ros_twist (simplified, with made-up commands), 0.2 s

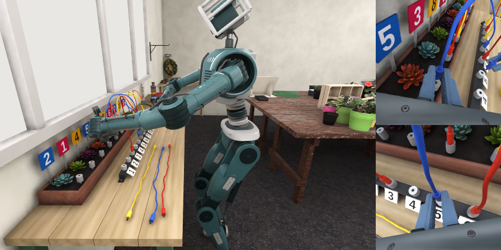R 474 32 85, 60 34 -72, 50 -87 1, 11. L 595 157 124, 22 -85 -48, -97 -25 -1, 11. Base. Camera 241 1014 466, -2 -94 -33, -100 2 1

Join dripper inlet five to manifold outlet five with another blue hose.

right_twist: {linear: {x: 0.007, y: 0.006, z: -0.013}, angular: {x: 0.06, y: -0.02, z: -0.05}}
right_gripper: {position: 0.000}
left_twist: {linear: {x: 0.004, y: -0.008, z: -0.009}, angular: {x: -0.05, y: -0.01, z: 0.01}}
left_gripper: {position: 0.000}
cmd_vel: {linear: {x: 0.000, y: 0.000}, angular: {z: 0.00}}
